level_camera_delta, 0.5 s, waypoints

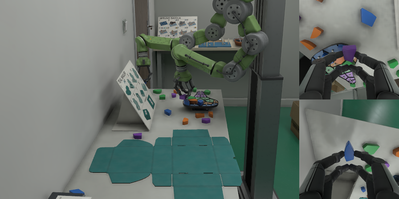R -57 681 2287, 2 97 -23, 100 0 8, 19, tips 18 -17 146, 18 18 146, -18 6 142, -18 -6 142. L 176 667 1955, 13 98 18, -80 0 60, 23, tips 18 19 146, 18 -21 146, -18 -6 142, -18 6 142. Base. Camera 769, -1 34 94, 100 3 0

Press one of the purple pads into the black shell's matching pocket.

R500500500500500500485t500514495i500480492m500493497r500507497 L559499595502472499485t500486495i500520493m500506497r500494497 B500500500
